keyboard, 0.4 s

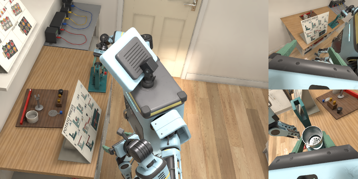R -122 1378 1623, -19 62 -76, -97 0 24, 57. L 27 1088 781, -46 63 63, 78 -5 62, 110. Base. Camera 1533, 7 70 72, 100 -10 0

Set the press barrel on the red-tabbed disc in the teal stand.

R> f5 w1 x10
